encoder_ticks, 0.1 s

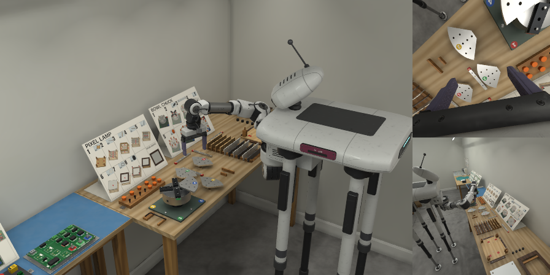R joints 55 107 -69 111 -65 103 -94, 652 35 1049, -1 1 -100, 40 92 0, 99. Torso joints 581. Base. Camera -488 1559 2063, 51 -73 -45, -82 -57 -2
2672,3266,1267,3312,1304,3215,977,99,581,0,0,2048

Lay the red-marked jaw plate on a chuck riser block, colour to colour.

2714,3257,1252,3258,1276,3230,797,100,581,0,0,2048
